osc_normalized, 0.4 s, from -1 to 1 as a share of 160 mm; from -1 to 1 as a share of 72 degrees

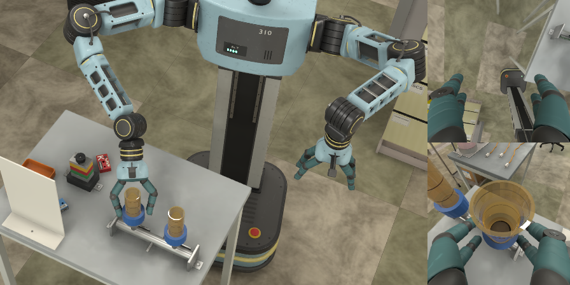R 607 -211 128, 67 21 -72, 30 -95 -1, 62, tips 19 -39 131, 19 39 131, -19 38 131, -19 -39 131. L 522 253 325, 0 0 -100, 0 -100 0, 112, tips 19 66 131, 19 -66 131, -19 -66 131, -19 66 131. Base. Camera 1599 89 1720, -62 -7 -78, -19 98 7

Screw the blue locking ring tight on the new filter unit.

[-0.020, 0.000, -0.018, 0.001, -0.003, 0.358, -0.11, 0.000, 0.000, 0.000, 0.000, 0.000, 0.000, 0.000, 0.000, 0.000, 0.000, 0.000, 0.000, 0.001, 0.002, -0.001, 0.000, 0.000, 0.000, -1.00, 0.000, 0.000, 0.000, 0.000, 0.000, 0.000, 0.000, 0.000, 0.000, 0.000, 0.000, 0.000, 0.000, 0.000, 0.000]
